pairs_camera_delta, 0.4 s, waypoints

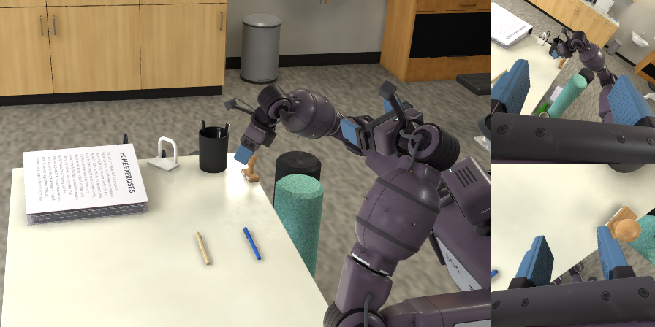R -2 -28 1917, -43 75 50, 28 -42 86, 54. L 236 -87 1370, -51 -35 79, 83 -45 34, 94. Camera 950, 4 -89 -45

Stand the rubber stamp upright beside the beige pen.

R: position x=+35 y=-22 z=+62 rotation rx=+0.2 ry=+0.6 rz=-0.4 | L: position x=-1 y=+0 z=+0 rotation rx=+0.0 ry=+0.0 rz=-0.1
